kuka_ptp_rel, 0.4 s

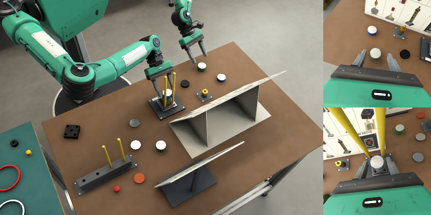R joints 86 7 -107 101 -137 96 120, 593 29 100, 66 -24 -71, -34 -94 0, 56. L joints 88 69 -117 125 22 -46 -101, 566 309 68, 70 -12 -70, -17 -98 0, 63. Torso joints 605. Camera 1061 -548 1080, -36 42 -83, 76 65 0

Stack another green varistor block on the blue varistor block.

L: PTP_REL {A1 -3.01, A2 -2.04, A3 0.39, A4 -3.23, A5 -2.90, A6 1.20, A7 2.54}
